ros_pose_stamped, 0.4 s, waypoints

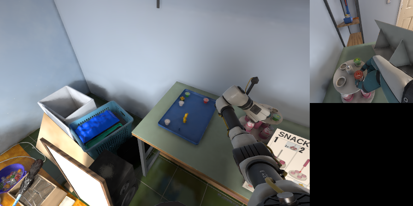R 368 -722 165, 19 -69 -70, -96 -26 0, 14, tips 15 26 124, 15 65 125, 7 45 62, -10 43 55, -22 42 51. Base. Head -20 43. Camera 83 -43 731, 67 -25 -70, -34 -94 0
pose: {position: {x: 0.3683, y: -0.7223, z: 0.1648}, orientation: {x: 0.733, y: -0.560, z: 0.308, w: 0.234}}
gripper: {position: 0.0138}
thumb: {thumb_x: 0.0154, thumb_y: 0.0263, thumb_z: 0.1242}
index: {index_x: 0.0153, index_y: 0.0652, index_z: 0.1253}
middle: {middle_x: 0.0068, middle_y: 0.0450, middle_z: 0.0624}
ring: {ring_x: -0.0101, ring_y: 0.0433, ring_z: 0.0555}
little: {little_x: -0.0219, little_y: 0.0421, little_z: 0.0506}
base: {forward: 0.0000, left: 0.0000, turn_left: 0.000}
head: {pan: -0.352, tilt: 0.752}

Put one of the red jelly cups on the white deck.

pose: {position: {x: 0.3683, y: -0.7225, z: 0.1648}, orientation: {x: 0.733, y: -0.560, z: 0.308, w: 0.234}}
gripper: {position: 0.0304}
thumb: {thumb_x: 0.0153, thumb_y: 0.0150, thumb_z: 0.1242}
index: {index_x: 0.0154, index_y: 0.0779, index_z: 0.1252}
middle: {middle_x: 0.0068, middle_y: 0.0435, middle_z: 0.0684}
ring: {ring_x: -0.0101, ring_y: 0.0413, ring_z: 0.0595}
little: {little_x: -0.0219, little_y: 0.0406, little_z: 0.0541}
base: {forward: 0.0001, left: -0.0002, turn_left: 0.000}
